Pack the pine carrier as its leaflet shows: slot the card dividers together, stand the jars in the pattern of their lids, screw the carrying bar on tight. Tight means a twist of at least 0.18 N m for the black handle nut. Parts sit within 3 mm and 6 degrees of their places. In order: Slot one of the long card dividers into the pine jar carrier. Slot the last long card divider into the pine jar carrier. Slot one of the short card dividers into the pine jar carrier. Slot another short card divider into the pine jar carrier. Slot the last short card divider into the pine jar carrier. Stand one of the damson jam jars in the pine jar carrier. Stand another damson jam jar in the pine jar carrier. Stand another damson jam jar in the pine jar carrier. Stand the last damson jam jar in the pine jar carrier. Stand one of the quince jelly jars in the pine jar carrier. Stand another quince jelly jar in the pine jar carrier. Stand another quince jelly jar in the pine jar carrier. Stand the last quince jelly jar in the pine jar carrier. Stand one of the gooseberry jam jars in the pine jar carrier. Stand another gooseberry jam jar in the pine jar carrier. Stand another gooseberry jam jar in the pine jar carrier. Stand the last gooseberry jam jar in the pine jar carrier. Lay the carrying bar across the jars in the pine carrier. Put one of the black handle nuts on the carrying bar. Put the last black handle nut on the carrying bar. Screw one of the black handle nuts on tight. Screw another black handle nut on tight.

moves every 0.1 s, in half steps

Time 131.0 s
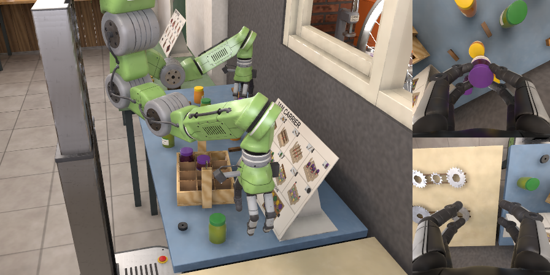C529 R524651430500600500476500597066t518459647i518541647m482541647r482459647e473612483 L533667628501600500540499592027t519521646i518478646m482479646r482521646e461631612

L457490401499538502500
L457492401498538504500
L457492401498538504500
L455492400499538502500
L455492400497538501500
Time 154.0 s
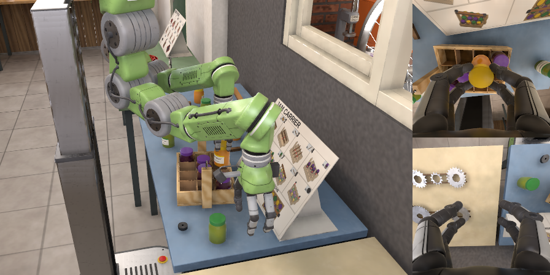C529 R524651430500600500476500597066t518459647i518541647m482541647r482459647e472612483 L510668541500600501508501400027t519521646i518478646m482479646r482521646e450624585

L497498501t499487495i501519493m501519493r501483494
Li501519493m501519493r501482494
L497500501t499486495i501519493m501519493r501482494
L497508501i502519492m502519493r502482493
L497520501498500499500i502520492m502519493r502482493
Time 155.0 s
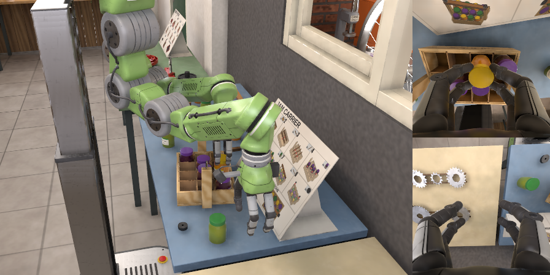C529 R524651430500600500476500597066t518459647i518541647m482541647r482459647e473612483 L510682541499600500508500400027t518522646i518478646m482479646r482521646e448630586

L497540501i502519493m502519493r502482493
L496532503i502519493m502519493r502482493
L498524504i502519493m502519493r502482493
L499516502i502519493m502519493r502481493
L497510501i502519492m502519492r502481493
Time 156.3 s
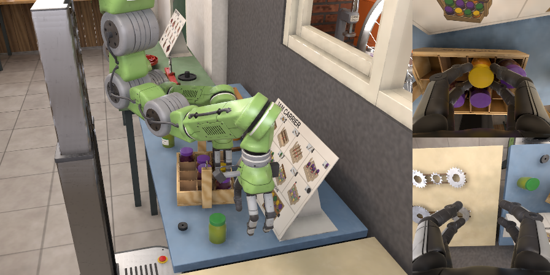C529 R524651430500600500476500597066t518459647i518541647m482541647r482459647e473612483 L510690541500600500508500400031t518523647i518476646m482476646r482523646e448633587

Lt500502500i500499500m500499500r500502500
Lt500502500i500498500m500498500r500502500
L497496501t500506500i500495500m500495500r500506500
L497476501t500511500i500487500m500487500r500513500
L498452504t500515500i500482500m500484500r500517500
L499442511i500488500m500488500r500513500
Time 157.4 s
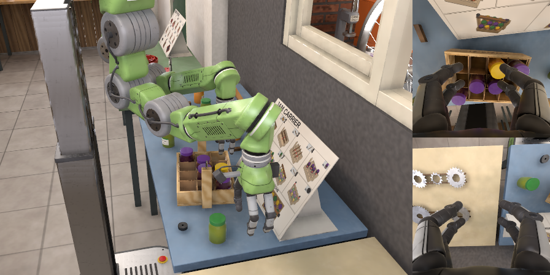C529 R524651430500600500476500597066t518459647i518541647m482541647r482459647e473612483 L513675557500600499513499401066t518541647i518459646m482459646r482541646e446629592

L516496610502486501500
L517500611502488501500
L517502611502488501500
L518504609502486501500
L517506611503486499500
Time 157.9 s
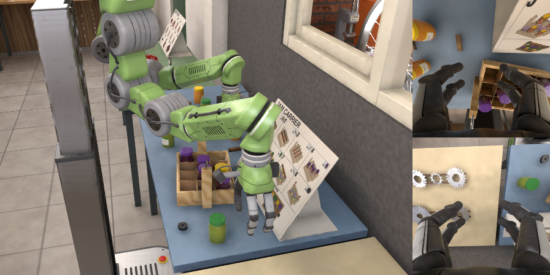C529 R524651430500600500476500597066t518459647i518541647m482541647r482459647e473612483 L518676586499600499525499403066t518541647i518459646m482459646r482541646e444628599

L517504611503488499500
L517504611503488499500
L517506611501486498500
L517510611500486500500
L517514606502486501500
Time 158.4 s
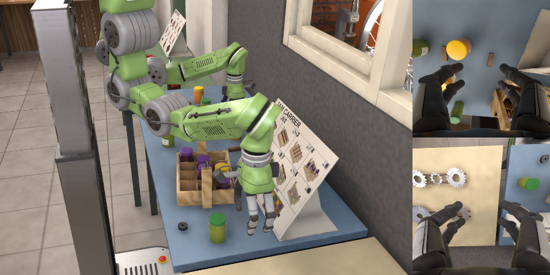C529 R524651430500600500476500597066t518459647i518541647m482541647r482459647e473612483 L524678616499600499537499407066t518541647i518459646m482459646r482541646e448628606

L515516592503490499500
L511520574503494499500
L506526547
L501530525
L499520511
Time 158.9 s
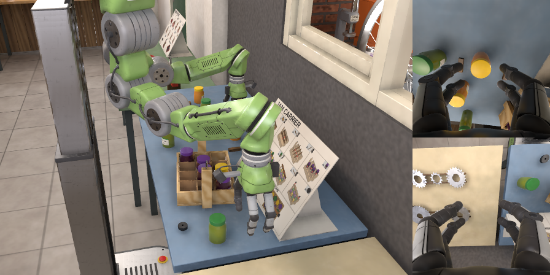C529 R524651430500600500476500597066t518459647i518541647m482541647r482459647e473612483 L526684630499600500541500409066t518541647i518459646m482459646r482541646e452629610

hold
L498500499
hold
L497502501t500497500i500503500m500503500r500497500
L498514504t500492500i500508500m500508500r500492500
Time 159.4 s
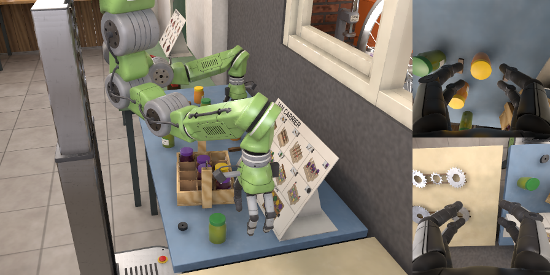C529 R524651430500600500476500597066t518459647i518541647m482541647r482459647e473612483 L526685630500600500541500409063t518539647i518460646m482461646r482540646e452629610

L496526503t500488500i500512500m500512500r500488500
L495530502t500488500i500512500m500512500r500488500
L497528501t500488500i500512500m500512500r500488500
L497520501t500499500i500504500m500504500r500496500
L497510501t500492497i500511497m500511497r500489497
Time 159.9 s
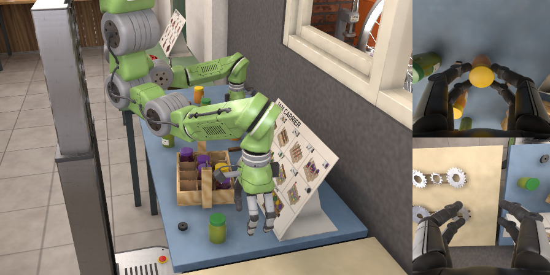C529 R524651430500600500476500597066t518459647i518541647m482541647r482459647e473612483 L526692630499600500541500409035t519526647i518475646m482475646r482525646e452632610

Lt500483494i500523492m500523492r500477492
Lt500479492i500527489m500527489r500473489
Lm500523491r500476491
Lt499483493i500524490r500478491
L497492501t499484494i500523491m500521492r500479492
L497484501m500520492r500480492
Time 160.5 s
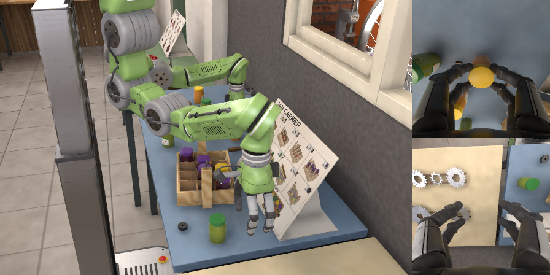C529 R524651430500600500476500597066t518459647i518541647m482541647r482459647e473612483 L526692630500600500541500409028t519522645i518478645m482480645r482521645e452632610

L500474500
L500470500t500485494i500522491
L497470501t500484494i500524490m500521491r500479491
L497474501t499481493i500527489m500524490r500476490
L497484501t499479492i500530487m500527488r500473488
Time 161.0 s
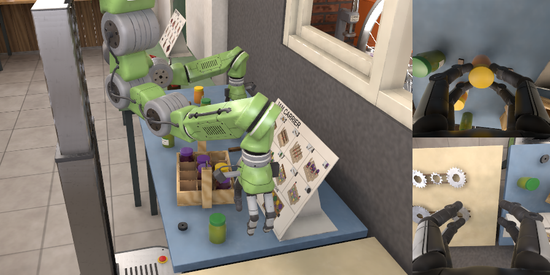C529 R524651430500600500476500597066t518459647i518541647m482541647r482459647e473612483 L526685630500600500541500409028t519522645i518478645m482480645r482521645e452630610

Lt499478491i500531486m500529487r500471487
Lm500528487r500472487
L499496502t499479491i500530486
L497492501t499480492i500529487m500527488r500473488
L497472496
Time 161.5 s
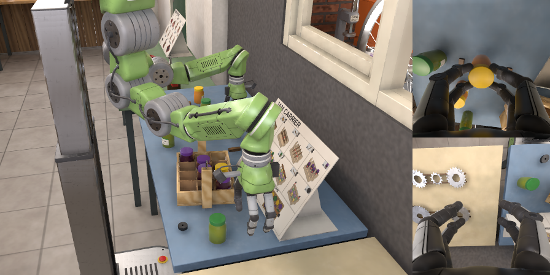C529 R524651430500600500476500597066t518459647i518541647m482541647r482459647e473612483 L526684630500600500541500409028t519522645i518478645m482480645r482521645e452629610

L494452488
L489448472500504500500
L482456454500508500500
L477460429500512500500m500526488r500474488
L471462408500516500500
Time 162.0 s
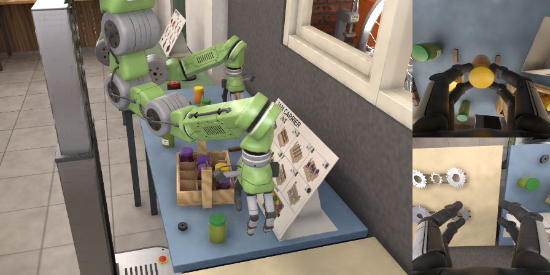C529 R524651430500600500476500597066t518459647i518541647m482541647r482459647e473612483 L522672617501600501535501406028t519522645i518478645m482480645r482521645e448626607

L466468397499518502500
L465472394497520501500
L465474394497520501500
L465476394499520502500
L465480394499520502500
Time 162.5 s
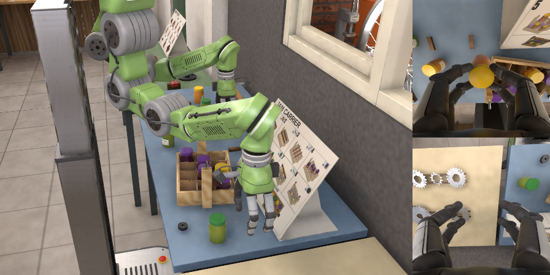C529 R524651430500600500476500597066t518459647i518541647m482541647r482459647e473612483 L513665589501600501517501401028t519522645i518478645m482480645r482521645e440623601

L466486397497518501500
L470494414497514501500
L477502438497510501500
L485516462
L492526480
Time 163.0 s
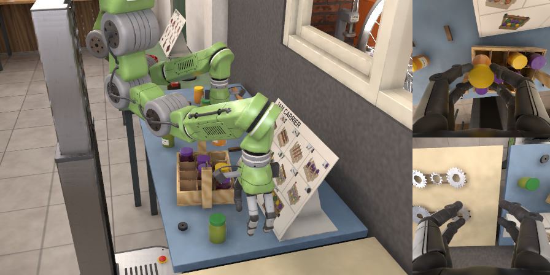C529 R524651430500600500476500597066t518459647i518541647m482541647r482459647e473612483 L508666571500600500508500400028t519522645i518478645m482480645r482521645e439624598

L495520493
hold
hold
hold
L497508501
L498520504
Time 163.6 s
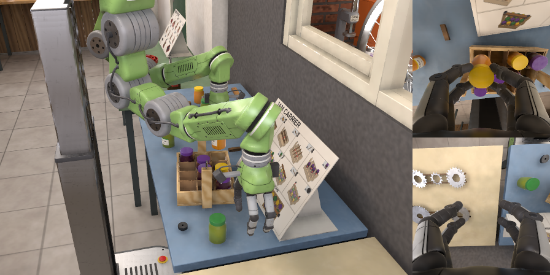C529 R524651430500600500476500597066t518459647i518541647m482541647r482459647e473612483 L508669571500600500508500400028t519522645i518478645m482480645r482521645e438626598

L498536504
L497546501501500498500
L497550501
L497550501
L497544501
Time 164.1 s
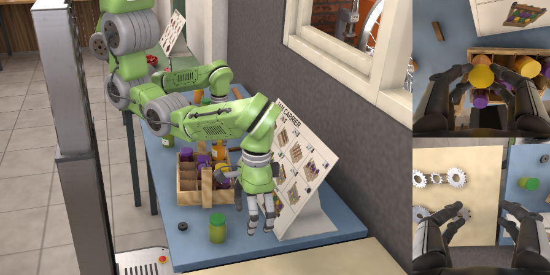C529 R524651430500600500476500597066t518459647i518541647m482541647r482459647e473612483 L508681571500600501508501400028t519522645i518478645m482480645r482521645e437632599

L497540501i501529487m501526488r501474489
L497532501
L496526503
L496516503
L497508501
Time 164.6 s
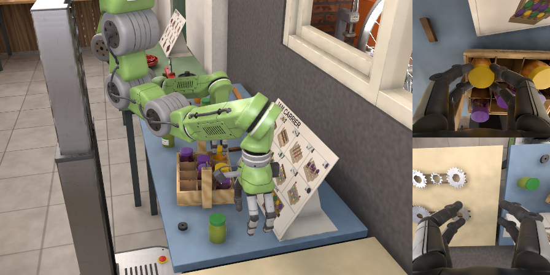C529 R524651430500600500476500597066t518459647i518541647m482541647r482459647e473612483 L508690571500600501508500400028t519522645i518478645m482480645r482521645e436635599

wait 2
Lt499485494i501522491m501520492r501480492
Lt500495499i500508498m500507498r500493498
Lt500501500i500499500m500499500r500501500
Lt500501500i500499500m500499500r500501500
Lt500501500i500499500m500499500r500501500
L497496501t500502500i500499500m500499500r500502500
L497476501t500506500i500495500m500494500r500506500
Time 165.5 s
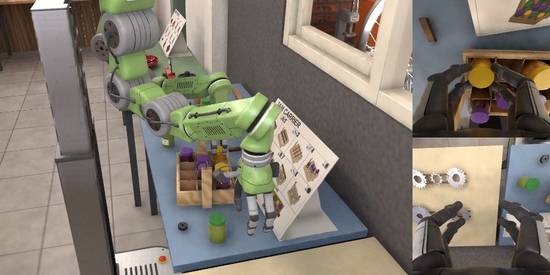C529 R524651430500600500476500597066t518459647i518541647m482541647r482459647e473612483 L508690571500600500508500400033t519524646i518475646m482477645r482523645e436635599

L498456504t499514500i500487500m500485500r500514500
L499448511t499516501i500484501m500483501r500516501
L501452521t499511501i500488501
L507462541502498501500t500504500i500494500
L509476564502492501500
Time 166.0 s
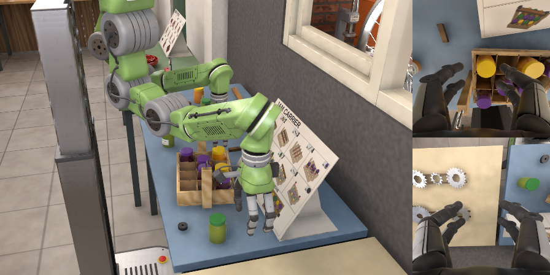C529 R524651430500600500476500597066t518459647i518541647m482541647r482459647e473612483 L508678575501600500508500400066t518541647i518459647m482460646r482540646e436631600

L512488586500484500500
L514498600500478500500
L513502606500474500500
L512502608502474501500
L510502607502474501500
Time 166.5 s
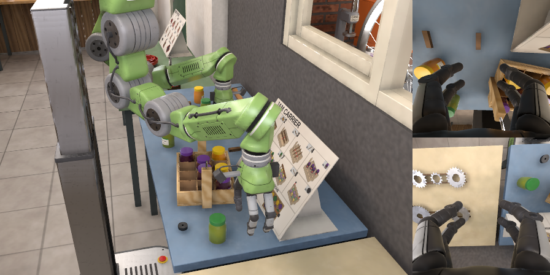C529 R524651430500600500476500597066t518459647i518541647m482541647r482459647e473612483 L512678601500600500528500404066t518541646i518459646m482459646r482540646e437630603

L506502607503474499500
L499504608503474499500
L494504608503476499500
L488502607502476501500
L483502608502474501500
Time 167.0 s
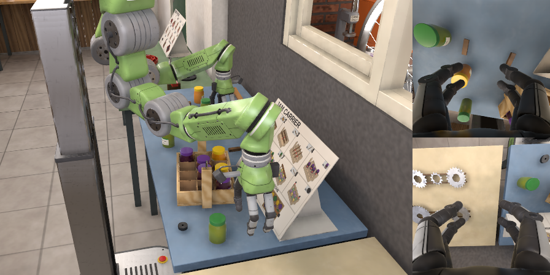C529 R524651430500600500476500597066t518459647i518541647m482541647r482459647e473612483 L513678630500600500549500413066t518541646i518459646m482459646r482540646e440630608

L479500608503474499500
L473500605503474499500
L469500605502474501500
L469498605502474501500
L467498604503474499500
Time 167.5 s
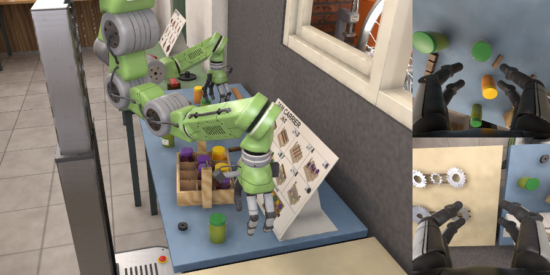C529 R524651430500600500476500597066t518459647i518541647m482541647r482459647e473612483 L506679658500600500569500428066t518541646i518459646m482459646r482540646e444629616

L467498604503474499500
L465498603500474500500
L465498603500476500500
L467498604502474501500
L468498602502474501500
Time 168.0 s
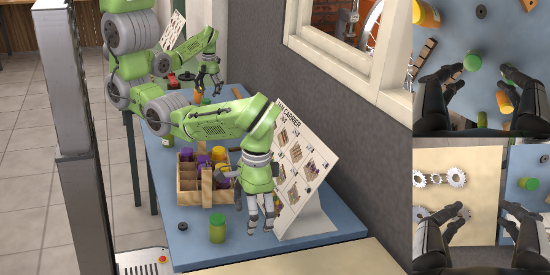C529 R524651430500600500476500597066t518459647i518541647m482541647r482459647e473612483 L498678686500600499584500446066t518541646i518459646m482459646r482540646e448626629

L466500601503474499500
L466502601503472499500
L466502601503472499500
L467504600502474501500
L472508589502482501500
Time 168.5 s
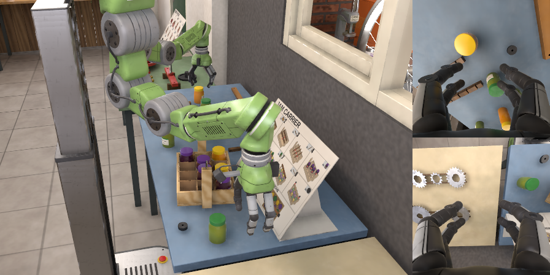C529 R524651430500600500476500597066t518459647i518541647m482541647r482459647e473612483 L489679714500600499595500469066t518541646i518459646m482459646r482540646e451620648

L477514575503490499500
L483522549
L490524526
L498516508
L500504500
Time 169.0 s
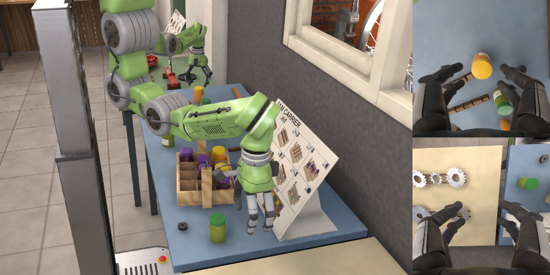C529 R524651431500600500476500597066t518459647i518541647m482541647r482459647e473612483 L486685726500600499596500473066t518541646i518459646m482459646r482540646e452616658

hold
hold
hold
hold
L499500497
L500500496
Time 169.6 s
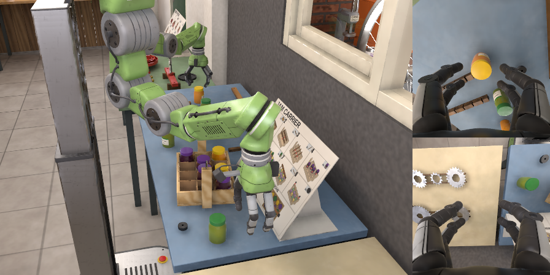C529 R524651431500600500476500597066t518459647i518541647m482541647r482459647e473612483 L486685726500600500596500473066t518541646i518459646m482459646r482540646e452617657

hold
hold
hold
L497514501t500494500i500506500m500506500r500494500
L497528501t500489500i500511500m500511500r500489500
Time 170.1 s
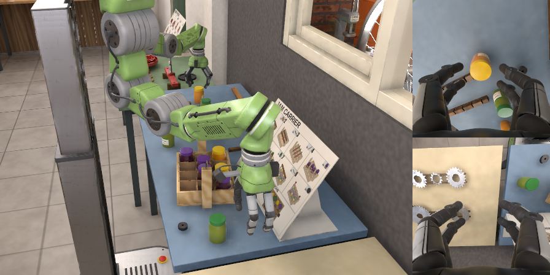C529 R524651430500600500476500597066t518459647i518541647m482541647r482459647e473612483 L486687726500600500596500473060t518538646i518461646m482462646r482538647e452617657

L497530501t500488500i500512500m500512500r500488500
L498524499t500488500i500512500m500512500r500488500
L497518496t500489500i500512500m500512500r500488500
L498508499t500497499i500505499m500505499r500495499
Lt500489496i500517495m500517494r500483494
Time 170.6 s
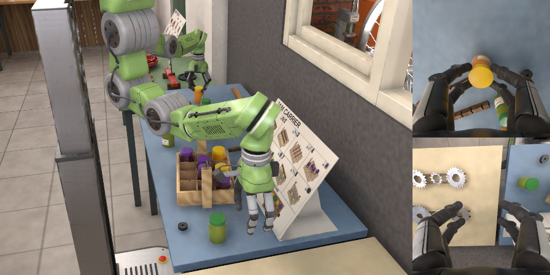C529 R524651430500600500476500597066t518459647i518541647m482541647r482459647e473612483 L486692726500600500596500473032t519524646i518476646m482476646r482523646e452618658

Lt500481492i500527488m500527488r500473488
Lt500483494i500524491m500523491r500477491
Lt500483494i500523491r500477491
L498492499t499484494
L498484499r500478491
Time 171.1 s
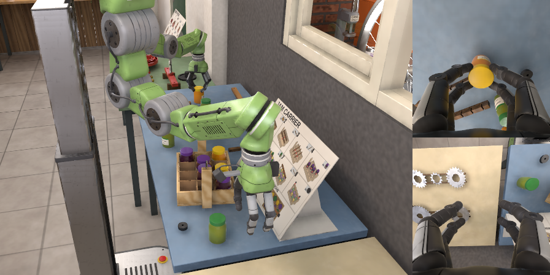C529 R524651431500600500476500597066t518459647i518541647m482541647r482459647e473612483 L486692726500600500596500473027t519521645i518478645m482479645r482521645e452618657

L498474499i500524491m500522491r500477491
L498468499t500485495i500522492m500520493r500479492
L498468499t500484494i500523491m500522491r500478491
L499472497t499482493i500526489m500525490r500475489
L499482497t499480492i500529487m500528488r500472488
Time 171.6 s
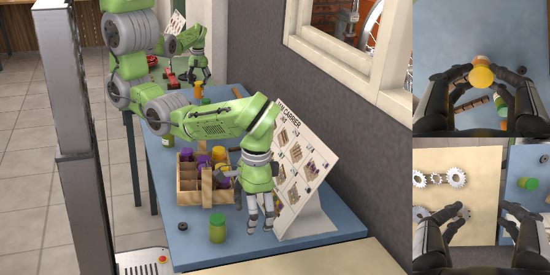C529 R524651431500600500476500597066t518459647i518541647m482541647r482459647e473612483 L486685726500600500596500473027t519521645i518478645m482479645r482521645e452617657

Lt499479491i500530486m500529487r500471487
Li500530487
Lt499480491i500529487m500528487
L498494499
L498482499500502500500t499481492m500527488r500473488
L498468499500504500500
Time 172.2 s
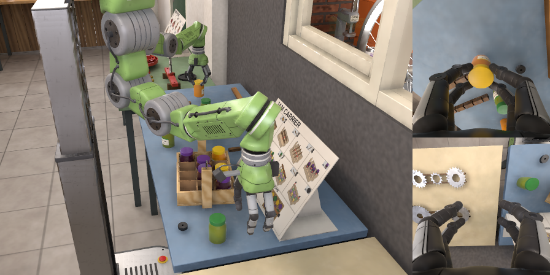C529 R524651431500600500476500597066t518459647i518541647m482541647r482459647e473612483 L486683726500600500596500472027t519521645i518478645m482479645r482520645e452616657

L499468497500508500500
L496474498500512500500
L498480499500510500500
L498484499500506500500
hold
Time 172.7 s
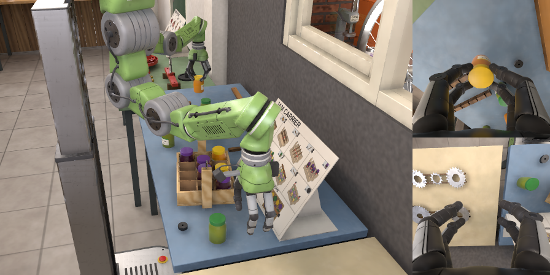C529 R524651431500600500476500597066t518459647i518541647m482541647r482459647e473612483 L486677726500600500594500465027t519521645i518478645m482479645r482521645e452615657

hold
hold
B496501500
B485502500
B469504501
